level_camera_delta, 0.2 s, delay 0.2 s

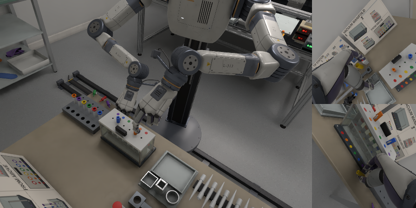R -70 752 658, -16 99 5, -26 0 -97, 1, tips 15 35 124, 16 59 126, 6 44 68, -10 41 60, -21 40 54. L 24 520 443, -1 100 -1, 74 1 67, 82, tips 15 0 124, 23 -94 127, 6 -98 125, -10 -40 66, -21 -39 59. Camera 1593, 6 71 70, 100 -9 0

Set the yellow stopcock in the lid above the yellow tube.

R461412505494496450499t502511497i502489496m500500497r500502497l500501498 L451486531495521507465t500480500i500515499m500519500r500500500l500500499
